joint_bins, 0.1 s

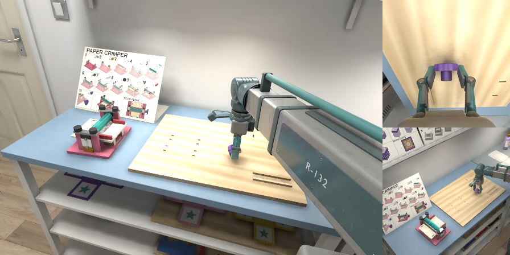R joints 70 84 70 70 -1 -84 -70, 249 -559 53, -3 0 -100, 1 -100 0, 50. Torso joints 635. Base. Camera 279 109 529, 17 -84 -52, -97 -23 5

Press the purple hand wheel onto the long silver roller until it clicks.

134 127 126 126 142 132 120 107 128 128 128 128
